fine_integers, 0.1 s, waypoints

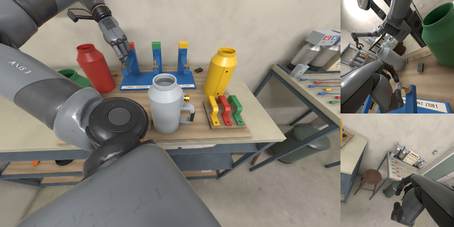R 587 -345 281, 0 -1 -100, 91 41 0, 7, tips 17 30 107, 25 63 109, 6 44 75, -13 40 66. L 230 573 194, 19 0 -98, 0 100 0, 8, tips 17 -28 108, 25 -62 109, 6 -44 66, -13 -41 59. Base. Head 53 50. Camera 96 62 420, 38 52 -76, 80 -60 0
58712,-34525,28112,17015,26384,-93,702,1706,2974,10745,2541,6299,10915,560,4353,7459,-1312,4029,6634,23043,57283,19374,-21,29490,44,817,1715,-2831,10763,2530,-6186,10926,560,-4409,6581,-1338,-4141,5879,0,0,0,9314,8700

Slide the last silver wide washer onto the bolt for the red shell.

58775,-34440,28121,17015,26384,-93,728,1776,2919,10762,2570,6359,10924,560,4370,7431,-1331,4017,6585,22957,57312,17817,-61,29501,25,0,1800,-3173,10672,2530,-5686,10626,560,-4409,6481,-1338,-4241,5779,-5,0,8,9221,8692
